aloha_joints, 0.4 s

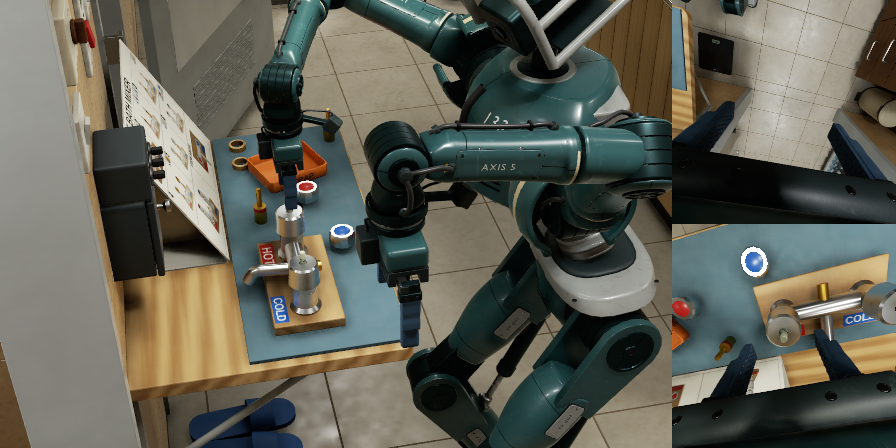R joints 114 37 -110 109 107 -79 67, 424 -134 166, 1 0 -100, 1 100 0, 68. L joints -2 135 7 81 134 -99 -1, 371 466 395, 0 0 -100, 0 100 0, 110. Torso joints 348. Base. Camera 601 1456 1263, -13 -80 -59, -98 19 -4
[-0.035, 2.353, 0.127, 1.422, 2.343, -1.729, -0.017, 1.00, 1.998, 0.641, -1.927, 1.896, 1.864, -1.378, 1.173, 0.62, 0.348, 0.000, 0.000, 0.000]

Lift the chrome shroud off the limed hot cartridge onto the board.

[-0.035, 2.353, 0.127, 1.422, 2.343, -1.730, -0.017, 1.00, 1.942, 0.641, -1.956, 1.912, 1.798, -1.325, 1.194, 0.62, 0.348, 0.000, 0.000, 0.000]
